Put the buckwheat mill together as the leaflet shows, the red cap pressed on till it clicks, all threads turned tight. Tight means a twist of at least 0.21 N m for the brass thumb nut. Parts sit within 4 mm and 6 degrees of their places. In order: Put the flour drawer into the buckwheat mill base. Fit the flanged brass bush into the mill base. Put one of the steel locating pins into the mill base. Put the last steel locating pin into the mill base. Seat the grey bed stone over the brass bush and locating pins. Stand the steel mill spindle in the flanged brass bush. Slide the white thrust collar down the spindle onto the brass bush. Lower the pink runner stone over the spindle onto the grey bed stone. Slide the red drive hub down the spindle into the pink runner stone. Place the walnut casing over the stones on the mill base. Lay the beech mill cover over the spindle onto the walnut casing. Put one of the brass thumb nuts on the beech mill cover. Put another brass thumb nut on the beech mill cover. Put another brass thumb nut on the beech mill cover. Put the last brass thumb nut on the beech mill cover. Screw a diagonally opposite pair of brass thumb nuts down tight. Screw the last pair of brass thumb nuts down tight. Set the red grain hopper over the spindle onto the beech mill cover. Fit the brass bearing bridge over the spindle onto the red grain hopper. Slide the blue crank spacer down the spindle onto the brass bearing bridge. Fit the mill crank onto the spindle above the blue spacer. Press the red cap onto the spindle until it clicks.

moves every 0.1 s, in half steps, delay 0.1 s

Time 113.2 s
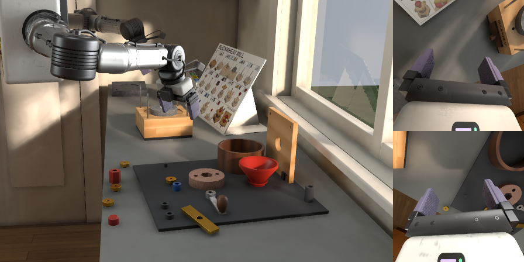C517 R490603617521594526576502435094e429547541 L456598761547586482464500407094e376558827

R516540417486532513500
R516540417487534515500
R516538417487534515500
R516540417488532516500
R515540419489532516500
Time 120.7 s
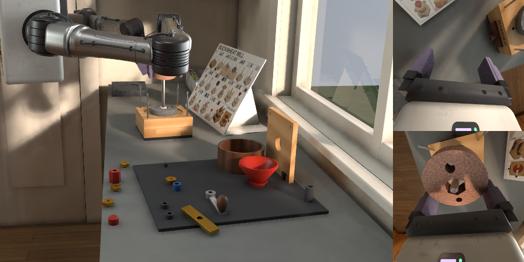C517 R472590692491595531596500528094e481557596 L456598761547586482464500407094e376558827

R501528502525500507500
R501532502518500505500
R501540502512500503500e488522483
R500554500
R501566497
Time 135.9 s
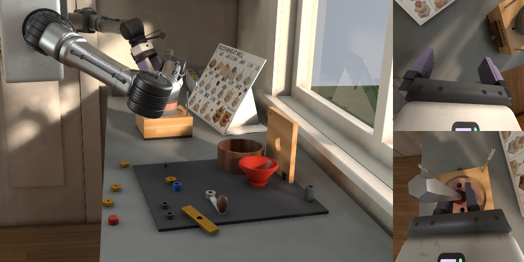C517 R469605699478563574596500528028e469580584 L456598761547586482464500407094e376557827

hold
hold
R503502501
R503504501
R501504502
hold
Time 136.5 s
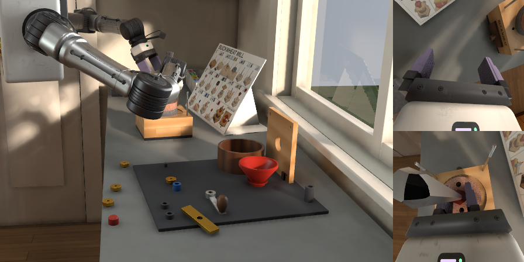C517 R470606699478563574596500528028e469580584 L456598761547586482464500407094e376557827

hold
hold
R500500500500500500511
hold
hold
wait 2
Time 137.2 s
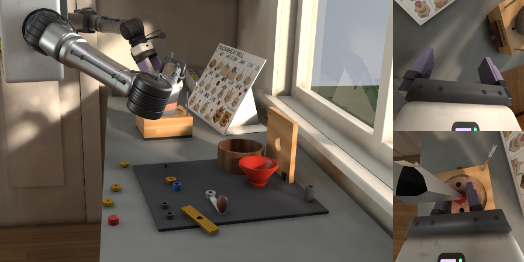C517 R470606699478563574596500528039e469580584 L456598761547586482464500407094e376557827

hold
R503492492
R507480477
R511470465
R512468462
R512472464497502499496
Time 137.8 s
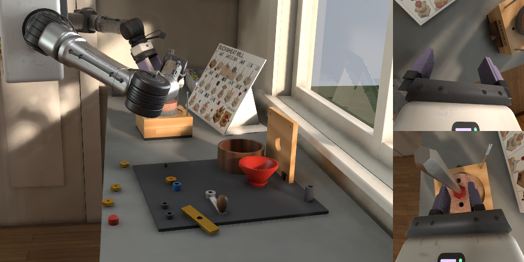C517 R471602694478563574596500528039e467576578 L456598761547586482464500407094e376557827

R516480467495504498500
R527490457488510497500e493468470
R541500438479516496500
R550508421474518496500
R556514414472520495500
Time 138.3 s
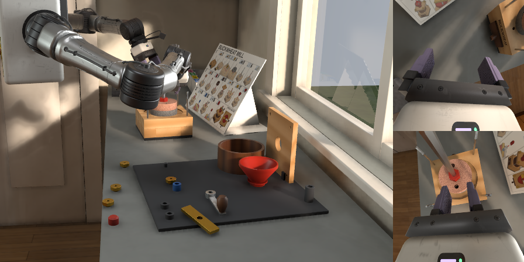C517 R477599683485570570598500521035e465570572 L456598761547587482464500407094e376558827

R557520411470522496500
R557520411468522497500
R558520409469522499500
R558522409469522499500
R556522410468524501500
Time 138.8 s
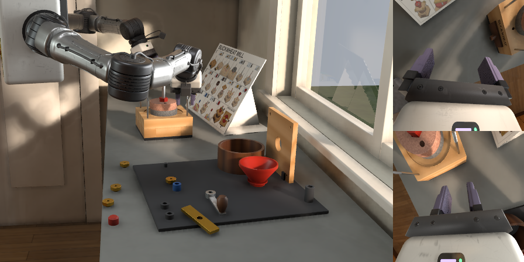C517 R494604657500588547600500500035e458562561 L456598761547586482464500407094e376558827

R554520410469522503500e490484487
R554520410469522503500e494484492
R554522410469522503500e498488496
R553524411469522505500
R551522416472520506500
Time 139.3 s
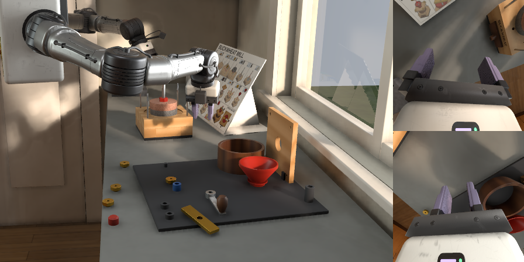C517 R508609633504598520598500479035e456559559 L456598761547587482464500407094e376558827

R544522426475518507500
R537522440478516505500
R526522456485512505500
R518522470490508502500
R509516485495504502500
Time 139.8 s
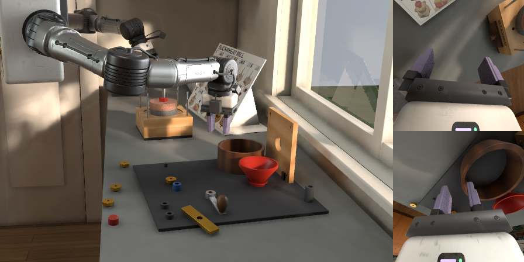C517 R517615617500600502594501465035e458560561 L456598761547586482464500407094e376558827

R502508495
hold
hold
R503514501499500498500
R503528503
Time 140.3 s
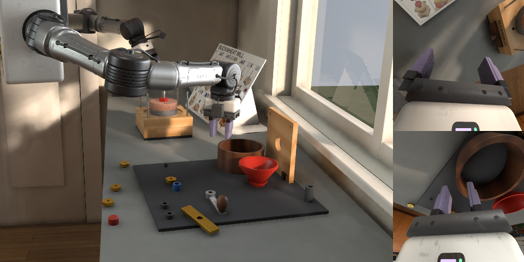C517 R518617615499600500593501464035e458561561 L456598761547586482464500407094e376558827

R501536502
R501534502
R500528500
R500520500
R500512500
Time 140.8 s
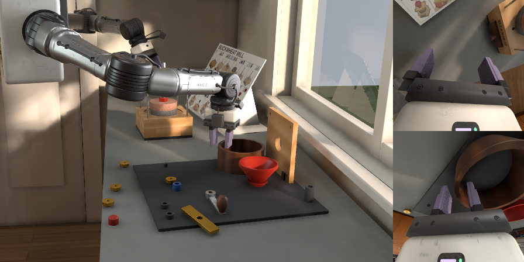C517 R518625616500600500593500464035e458564562 L456598761547587482464500407094e376558827

hold
hold
R500500500500500500465
hold
hold
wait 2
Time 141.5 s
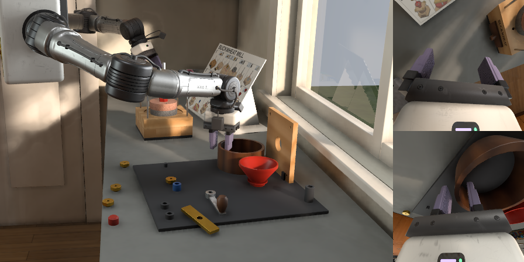C517 R518626616500600500593500464026e458564563 L456598761547586482464500407094e376558827

hold
hold
hold
hold
hold
R500480500
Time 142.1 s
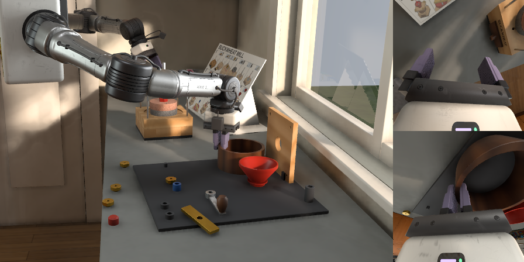C517 R518626616500600500593500464010e458564562 L456598761547586482464500407094e376558827

R498460505
R486444524500504500500
R473436547500510500500
R461434565500512500500e513480510
R456434574500514500500
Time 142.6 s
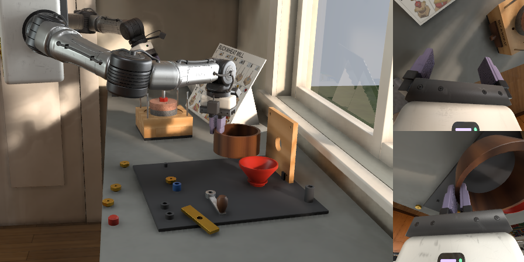C517 R513612624500600500591500459010e460560563 L456598761547587482464500407094e376558827

R454434579500516500500
R454434579502516499500
R452436580500514500500
R452436580500516500500
R453436582500516500500
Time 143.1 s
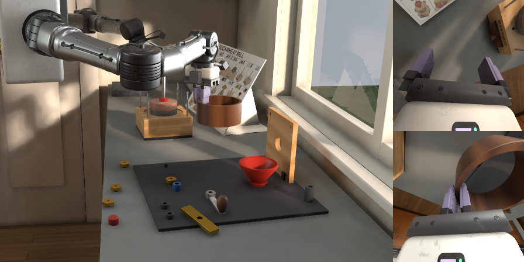C517 R501595645500600500584500446010e467558571 L456598761547587482464500407094e376558827

R453436582500516500500e540482557
R452436580500516500500e540478561
R452438580500516500500e539472564
R452438580500514500500e536454567 Le500500500
R452436580500514500500e533444571 Le500498500
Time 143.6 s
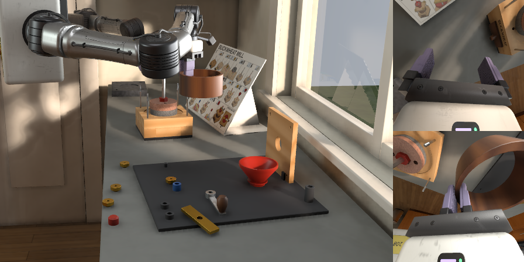C517 R488579666500600499575499434010e477551588 L456598761547587482464500407094e376558827

R452434580502516499500e527430571
R452438580501516502500e523436577
R452438580501516502500e517430578
R451438583500516500500e510426583
R451440583499516498500e507436589
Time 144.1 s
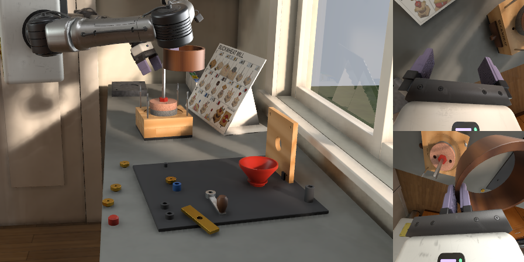C517 R475562688500600500564500424010e483532608 L456598761547586482464500407094e376557827

R449448584500516500500e503452591
R449466584502516499500e500466590
R454488579502514499500e498476584
R465528559500510500500
R479568536500508500500
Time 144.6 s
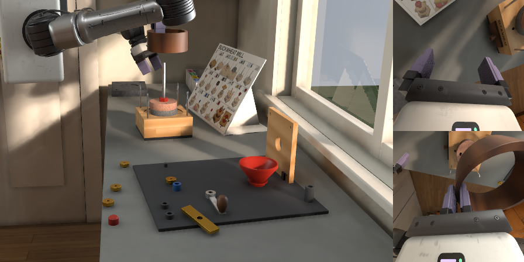C517 R463557708500600500554500416010e483524630 L456598761547587482464500407094e376557827

R489596516
R497606503
R502610499
R501612497
R499608498
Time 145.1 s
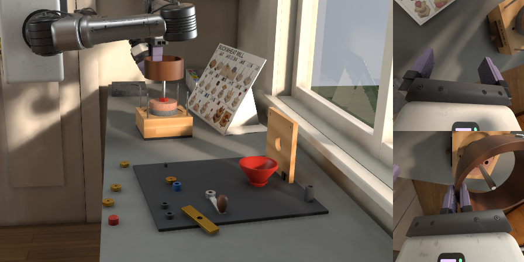C517 R462581710500600500552500415010e486537632 L456598761547587482464500407094e376557827

R499600498
R500584500
R500568500
R502548499
R502532499
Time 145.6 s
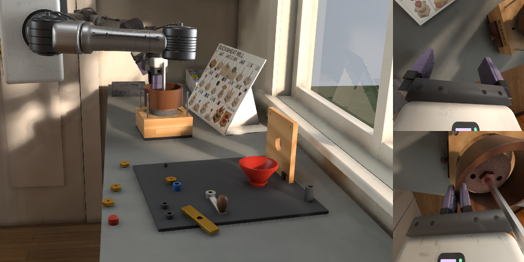C517 R462606710500600500552500415010e486553632 L456598761547587482464500407094e376557827

R500516500
hold
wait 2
R500502500
R501506502
R501508502
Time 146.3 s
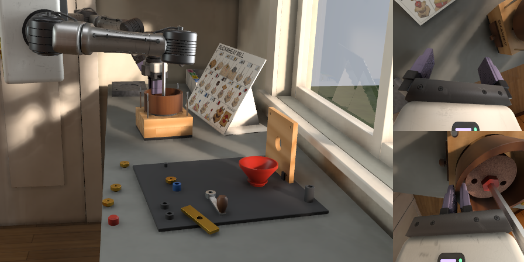C517 R462608710500600500552500415010e486555632 L456598761547586482464500407094e376557827

R500510500
R500510500
R500508500498500501500
R500506500
hold
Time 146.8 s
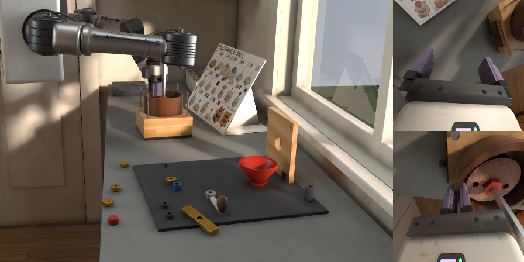C517 R462610711500600500552500415010e486556633 L456598761547587482464500407094e376557827

hold
R500500500
hold
hold
R500500500500500500513
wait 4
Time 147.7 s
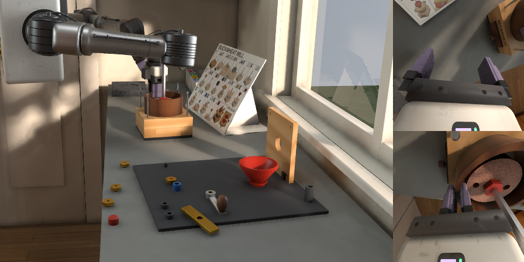C517 R462611710500600500552500415021e486557633 L456598761547586482464500407094e376557827

hold
R500488500
R500468500
R500444500
R502426499
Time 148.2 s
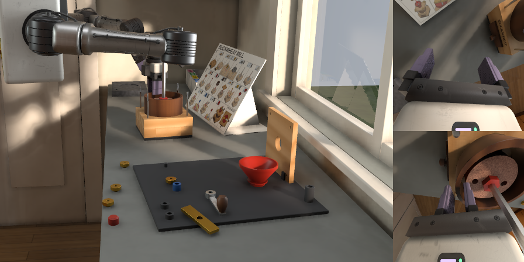C517 R462605710500600500552500415023e486553632 L456598761547586482464500407094e376557827

R500410500
R500398500
R502392499500500500515
R504390498
R511392491500496500500
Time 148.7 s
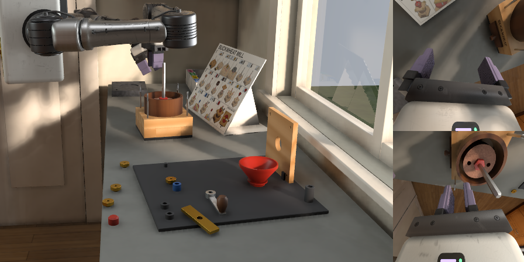C517 R462578710500600500552500415023e486539632 L456598761547586482464500407094e376557827

R519394479500492500500e492438477
R534406463500488500500
R548424446500482500500
R560450432500478500500e489466422
R569476424500474500500e488480413
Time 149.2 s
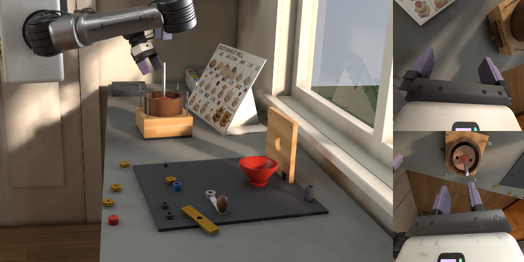C517 R471557701500600500561500421038e484529624 L456598761547586482464500407094e376558827

R574498419500472500500e490504417
R574516419498472501500
R572522420499474498500
R572526420499474498500
R571528418500472500500
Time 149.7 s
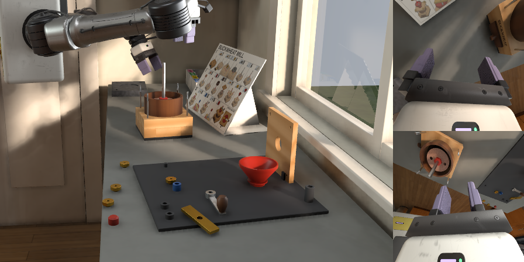C517 R491559677500600500580500441038e481532599 L456598761547586482464500407094e376557827

R570530421500472500500
R571528423499474498500
R573528422499474498500e481518452
R572528420500472500500e481514456
R572528420500472500500e480512461
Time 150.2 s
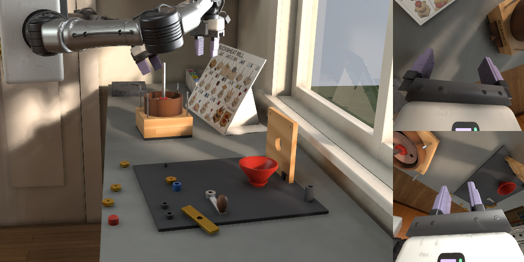C517 R510566656500600500593501463038e475538584 L456598761547586482464500407094e376557827

R570528421500474500500
R572528420499474498500
R572528420499472498500
R573526422499472498500
R573526422500474500500
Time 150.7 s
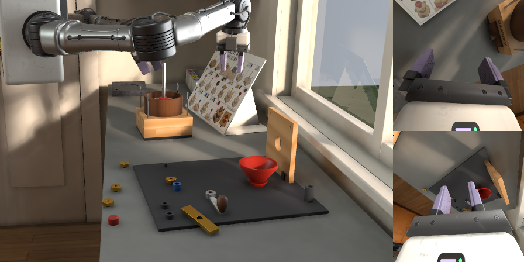C517 R529574635499600500599501487038e472543578 L456598761547586482464500407094e376558827

R573528422499474498500
R571528423499472498500e505504507
R571530423499472498500e511502515
R570530425499474498500e514504522
R567530429499476498500e518508531
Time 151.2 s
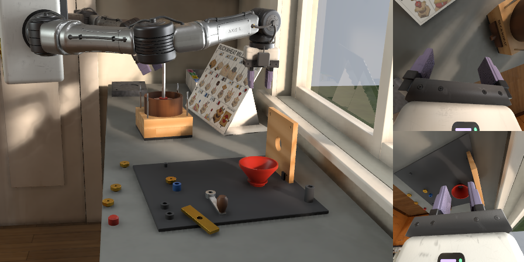C517 R546581616499600500600501509038e473544579 L456598761547586482464500407094e376557827

R560528438499478498500e521506539
R550528450500482500500
R537524464499486498500
R523522479499490498500
R513516490
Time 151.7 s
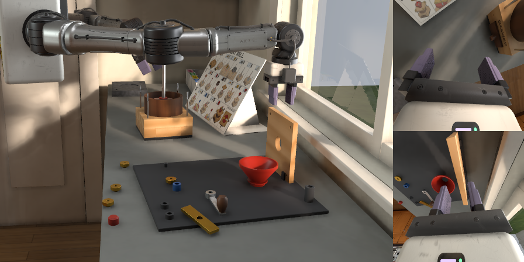C517 R559588601499600500597501525038e478546588 L456598761547586482464500407094e376557827

hold
hold
hold
R500500500
R500508500
R501522502
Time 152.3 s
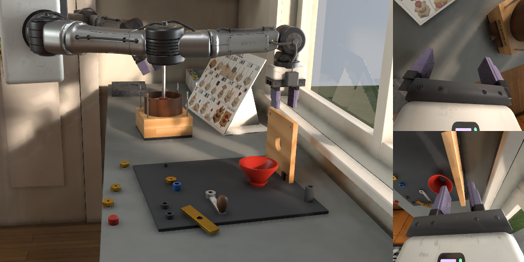C517 R560590600500600500596500527038e479547590 L456598761547586482464500407094e376557827

R501532502
R501536502
R501532502502498499500
R500526500
R500516500500500500500
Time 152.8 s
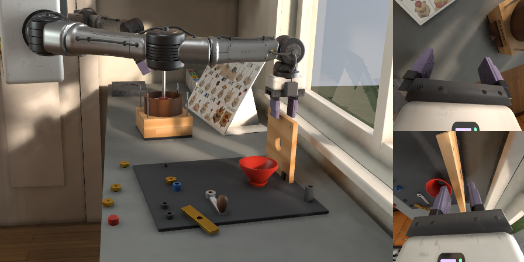C517 R560598601500600501596500527038e479551590 L456598761547587482464500407094e376557827

hold
hold
R500500500500500500462
hold
hold
hold
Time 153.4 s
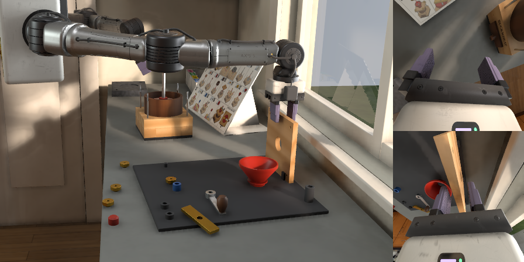C517 R560599601500600500596500527033e479552591 L456598761547586482464500407094e376557827

hold
hold
hold
hold
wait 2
R500478500
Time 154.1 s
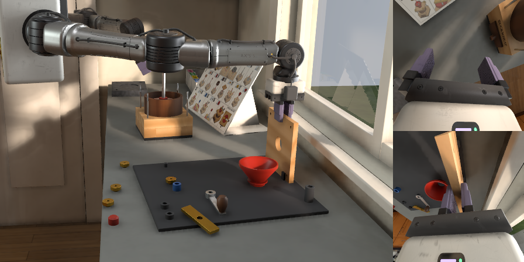C517 R560599601500600500596500527014e479552591 L456598761547586482464500407094e376557827

R500456500
R500438500
R498432505499502503500
R484428523498510510500
R468432542497520519500e508462518
